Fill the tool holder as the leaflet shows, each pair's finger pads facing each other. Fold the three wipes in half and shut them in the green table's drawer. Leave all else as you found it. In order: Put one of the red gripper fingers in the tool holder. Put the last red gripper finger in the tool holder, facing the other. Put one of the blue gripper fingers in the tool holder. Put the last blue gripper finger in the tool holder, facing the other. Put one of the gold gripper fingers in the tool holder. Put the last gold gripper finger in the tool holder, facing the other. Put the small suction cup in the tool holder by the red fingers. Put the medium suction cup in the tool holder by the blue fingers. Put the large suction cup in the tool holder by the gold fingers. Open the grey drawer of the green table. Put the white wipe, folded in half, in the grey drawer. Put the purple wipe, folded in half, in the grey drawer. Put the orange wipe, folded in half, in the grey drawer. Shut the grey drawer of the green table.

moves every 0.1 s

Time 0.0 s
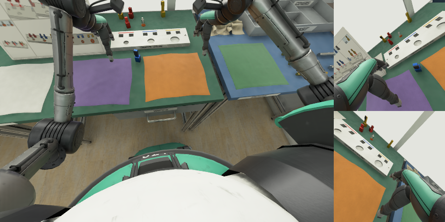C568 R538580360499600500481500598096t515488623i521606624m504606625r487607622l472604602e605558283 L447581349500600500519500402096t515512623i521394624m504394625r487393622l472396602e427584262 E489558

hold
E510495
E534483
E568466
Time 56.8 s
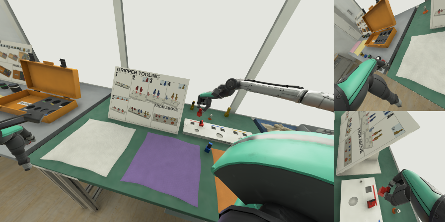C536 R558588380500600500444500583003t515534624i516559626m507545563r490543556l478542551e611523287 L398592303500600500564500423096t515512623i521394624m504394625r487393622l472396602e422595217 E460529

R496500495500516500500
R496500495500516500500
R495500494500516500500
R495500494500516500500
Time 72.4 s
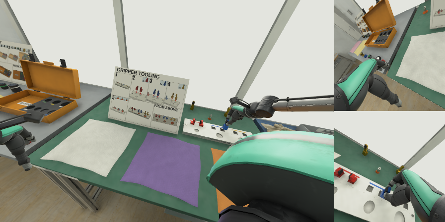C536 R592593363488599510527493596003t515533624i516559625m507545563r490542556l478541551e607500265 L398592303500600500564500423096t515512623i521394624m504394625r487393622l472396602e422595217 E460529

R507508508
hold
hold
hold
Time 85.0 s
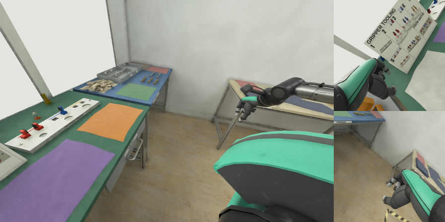C536 R596576355500600500516500599016t515525624i515569626m506543574r490541566l478539560e613512249 L368568190500600500579500438023t515480624i515426626m506456575r490460566l478461559e429580135 E460529

B501507482
B500504489
hold
hold
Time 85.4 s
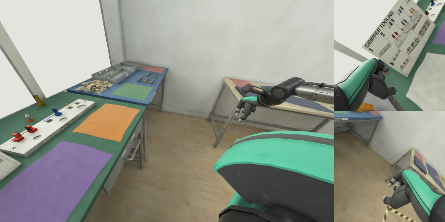C536 R596576355500600500516500599016t515525624i515569626m506543574r490541566l478539560e612512249 L368568190500600500579500439023t515480624i515426626m506456575r490460566l478461559e429580135 E460529

hold
hold
hold
hold
hold
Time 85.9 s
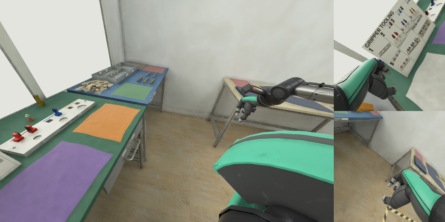C536 R596576355500600500516500599016t515525624i515569626m506543574r490541566l478539560e612512249 L368568190500600500579500438023t515480624i515426626m506456575r490460566l478461559e429580135 E460529

hold
E506500
E525500
E553499
E584497
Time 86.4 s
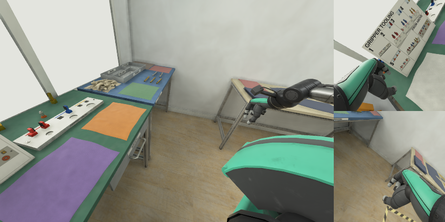C536 R602576349500600500521500598016t515525624i515569626m506543574r490541566l478539560e613512243 L366567197500600500575500434023t515480624i515426626m506456575r490460566l478461559e424579139 E463529

E613496
E637495
E653495
E661495
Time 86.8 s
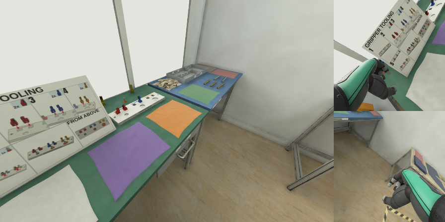C537 R648576288500600500564500577016t515525624i515569626m506543574r490541566l478539560e608511189 L368567262500600500537500407023t515480624i515426626m506456575r490460566l478461559e392579184 E491528

E660495
E651496
E632496
E607497
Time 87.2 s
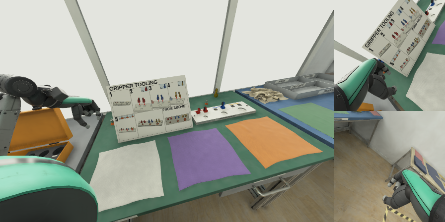C534 R651577172500600500599500514016t515525624i515569626m506543574r490541566l478539560e555512125 L426568342500600500464500407023t515480624i515426626m506456575r490460566l478461559e392580267 E534526

E575498
hold
hold
hold
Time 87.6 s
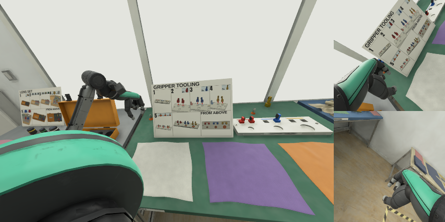C532 R632578136500600500599500489016t515525624i515569626m506543574r490541566l478539560e528513115 L457569357500600500442500418023t515480624i515426626m506456575r490460566l478461559e405581293 E548526

hold
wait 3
L499500499
L498500498500499500500 B500502497
L495500495500498500500 B500504492
